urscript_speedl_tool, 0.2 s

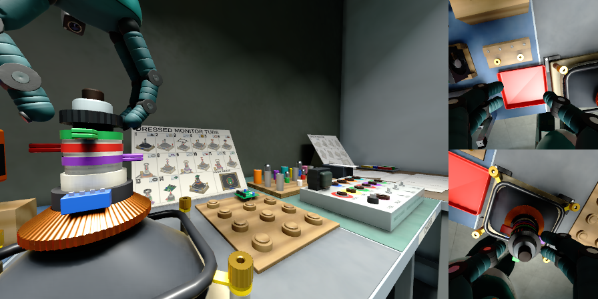R -125 -32 142, 0 100 0, 57 0 82, 47, tips 0 -32 145, 12 31 146, -12 32 147. L -361 -33 120, 0 100 0, 96 0 28, 53, tips 0 36 145, 12 -34 146, -12 -35 147. Base. Head -7 2. Camera 196, 0 4 100, 100 0 0

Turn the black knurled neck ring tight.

speedl(in_tool([0.002, 0.002, -0.013, 0.00, 0.01, -1.99]), a=5) # right
rq_move(160) # right
set_thumb([0.000, 0.000, 0.000]) # right
set_index([0.000, 0.000, 0.000]) # right
set_middle([0.000, 0.000, 0.000]) # right
speedl(in_tool([0.000, 0.000, 0.000, 0.00, 0.00, 0.00]), a=5) # left
rq_move(146) # left
set_thumb([0.000, 0.000, 0.000]) # left
set_index([0.000, 0.000, 0.000]) # left
set_middle([0.000, 0.000, 0.000]) # left
set_base([0.000, 0.000, 0.00])
set_head([0.00, 0.00])
